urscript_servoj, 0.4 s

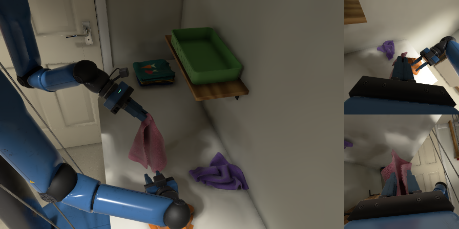R joints 24 7 79 55 -114 -110, 422 -188 982, -9 86 -50, -99 -10 0, 29. L joints -44 -13 134 -10 -64 -170, 414 -60 1157, 71 -47 -53, -55 -83 0, 4. Torso joints 842. Base. Camera 304 -658 1759, 24 68 -70, 96 -27 7
servoj([0.4260, 0.1257, 1.3841, 0.9542, -1.9880, -1.9113]) # right
rq_move(176) # right
servoj([-0.7691, -0.2273, 2.3372, -0.1707, -1.1112, -2.9652]) # left
rq_move(245) # left
set_torso([0.842])
set_base([0.000, 0.000, 0.0000])

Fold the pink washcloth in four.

servoj([-0.7680, -0.2277, 2.3376, -0.1683, -1.1105, -2.9678]) # left
set_base([0.000, 0.000, -0.0001])
